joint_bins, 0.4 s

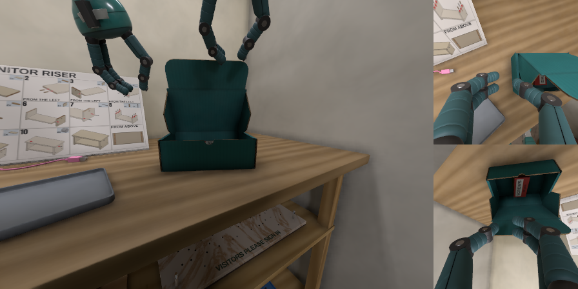R joints 144 54 -81 122 83 -93 9, 484 -46 242, 64 -6 -77, 4 100 -5, 22, tips 0 -20 145, 12 19 147, -12 19 147. L joints 148 79 -104 115 -82 64 -26, 545 167 193, 43 -15 -89, -6 -99 13, 22, tips 0 20 146, 12 -19 147, -12 -19 146. Torso joints 380. Base. Head -3 13. Camera 188 -4 135, 97 -5 -23, -5 -100 0

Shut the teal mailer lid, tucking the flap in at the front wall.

129 125 128 122 128 128 125 44 128 128 128 128 128 128 128 128 128 109 120 135 90 158 124 79 149 128 150 128 128 106 128 128 106 128 128 128 128 128 128 128
